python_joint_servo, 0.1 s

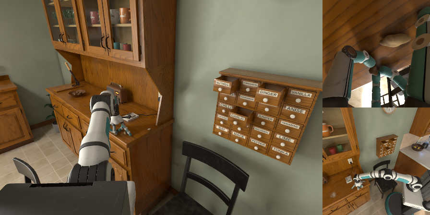R joints -8 67 48 0 65 -130, 780 96 1, 0 0 -100, -74 67 0, 16, tips 0 -17 131, 106 -34 135, 9 12 131, -10 13 132, -105 -34 136. Torso joints 727. Camera -329 -195 709, 91 -3 -42, -3 -100 0
arm.servo_j([-0.132, 1.166, 0.835, 0.000, 1.136, -2.269])
arm.gripper.move(0.016)
arm.move_thumb(0.000, -0.017, 0.131)
arm.move_index(0.106, -0.034, 0.135)
arm.move_middle(0.009, 0.012, 0.131)
arm.move_ring(-0.010, 0.013, 0.132)
arm.move_little(-0.105, -0.034, 0.136)
torso.move(0.727)

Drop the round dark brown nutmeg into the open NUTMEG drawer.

arm.servo_j([-0.131, 1.160, 0.832, 0.004, 1.147, -2.272])
arm.gripper.move(0.013)
arm.move_thumb(0.000, -0.015, 0.131)
arm.move_index(0.100, -0.032, 0.139)
arm.move_middle(0.008, 0.012, 0.131)
arm.move_ring(-0.009, 0.011, 0.131)
arm.move_little(-0.101, -0.033, 0.138)
